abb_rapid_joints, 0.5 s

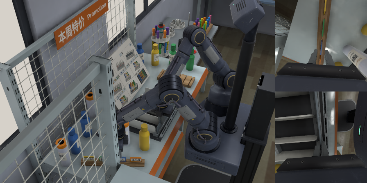R joints -47 49 2 106 -22 43 157, 317 92 62, 0 -1 -100, -100 0 0, 3. L joints 16 23 -11 103 -19 47 10, 412 396 85, 0 0 -100, 40 -92 0, 26. Torso joints 542. Base. Camera -113 1234 1278, 35 -69 -64, -90 -43 -2
T_ROB_R: MoveAbsJ [-47.4,48.9,1.8,105.9,-22.0,43.1,157.4], vmax, fine, tool0;
T_ROB_R: g_MoveTo 3.1;
T_ROB_L: MoveAbsJ [16.0,23.2,-10.8,102.7,-18.7,47.1,9.7], vmax, fine, tool0;
T_ROB_L: g_MoveTo 25.8;
Set_torso [541.5];
Set_base [0.0,0.0,0.0];

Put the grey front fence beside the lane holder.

T_ROB_R: MoveAbsJ [-47.5,50.1,1.3,105.9,-22.2,41.9,157.6], vmax, fine, tool0;
T_ROB_R: g_MoveTo 0.3;
T_ROB_L: MoveAbsJ [15.9,23.2,-10.8,102.8,-18.7,47.1,9.8], vmax, fine, tool0;
Set_base [0.0,0.1,0.0];
